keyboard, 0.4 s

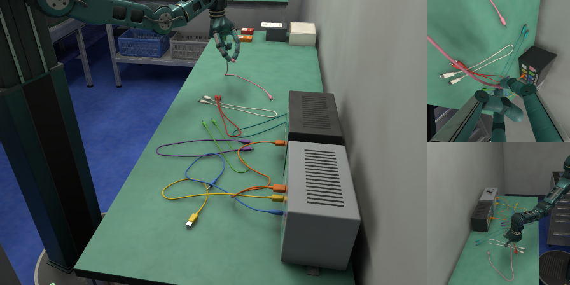R 58 469 1269, 31 75 -58, 27 -66 -70, 20, tips 0 29 106, 10 6 154, -12 7 155. Base. Camera 1488, -1 56 83, 100 1 0

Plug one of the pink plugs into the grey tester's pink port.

> f1 s35 i6 q2 l14 x15
